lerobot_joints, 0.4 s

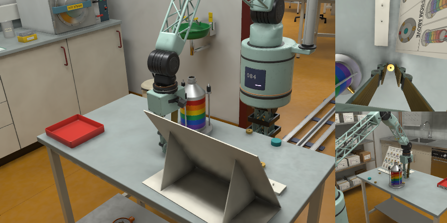R joints -5 57 84 0 40 -79, 928 76 30, -1 0 -100, 99 -11 -1, 31. Torso joints 156. Base. Camera 1793 890 756, -66 -62 -44, -66 75 -6
{"j1.pos": -4.9, "j2.pos": 56.9, "j3.pos": 83.6, "j4.pos": 0.0, "j5.pos": 40.0, "j6.pos": -79.0, "grip.pos": 17, "t1.pos": 156.3, "forward.pos": 0.0, "left.pos": 0.0, "turn_left.pos": 0.0}

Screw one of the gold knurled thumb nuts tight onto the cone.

{"j1.pos": -4.9, "j2.pos": 56.6, "j3.pos": 83.7, "j4.pos": 0.0, "j5.pos": 40.0, "j6.pos": -79.0, "grip.pos": 9, "t1.pos": 156.3, "forward.pos": 0.0, "left.pos": 0.0, "turn_left.pos": 0.0}
